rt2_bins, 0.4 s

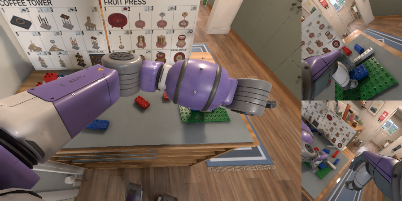R 450 -316 302, 0 0 -100, 88 48 0, 41, tips 15 19 124, 24 75 125, 7 75 125, -10 41 66. L 466 -123 39, 1 1 -100, -95 -30 -2, 34, tips 15 -22 124, 23 -70 125, 7 -71 124, -10 -42 57. Base. Head 15 55. Camera 158 19 435, 55 15 -82, 26 -96 0

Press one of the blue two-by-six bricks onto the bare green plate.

0 128 128 128 128 128 128 144 128 128 128 128 128 128 128 128 128 128 128 128 128 128 138 128 128 128 155 129 124 129 129 130 129 128 129 129 128 129 135 128 128 128 128 128
